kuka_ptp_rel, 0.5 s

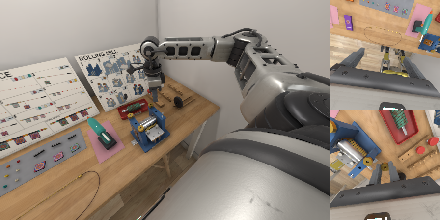R joints 92 58 -93 104 -89 89 -16, 439 -273 135, 0 0 -100, 88 -48 0, 21. L joints 136 51 -102 111 -54 102 -119, 342 207 352, 0 0 -100, 0 -100 0, 110. Torso joints 391. Base. Head -40 46. Camera 102 -52 465, 53 -45 -72, -64 -77 0

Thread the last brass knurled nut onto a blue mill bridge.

R: PTP_REL {A1 1.43, A2 2.82, A3 1.90, A4 9.17, A5 1.34, A6 2.70, A7 -47.91}
R: GRIP(0.0)
L: PTP_REL {A1 -0.16, A2 0.14, A3 -0.10, A4 0.34, A5 -0.19, A6 -0.27, A7 0.09}
SET_torso({t1 2.2})
